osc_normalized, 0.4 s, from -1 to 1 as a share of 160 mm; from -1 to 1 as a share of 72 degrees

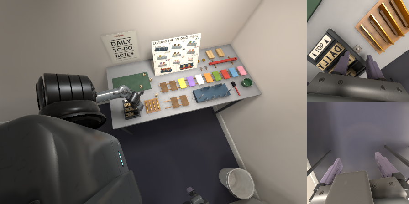R 274 -281 971, 0 0 -100, 0 -100 0, 94. L 200 379 855, 7 3 -100, 42 -91 0, 46. Base. Head 66 69. Camera 183 51 1754, 15 33 -93, 91 -41 0

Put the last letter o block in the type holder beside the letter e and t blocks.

[0.000, 0.000, 0.000, 0.000, 0.000, 0.000, -1.00, 0.440, 0.152, -0.001, -0.016, 0.016, 0.534, 0.03, 0.000, 0.000, 0.000, 0.000, 0.000]
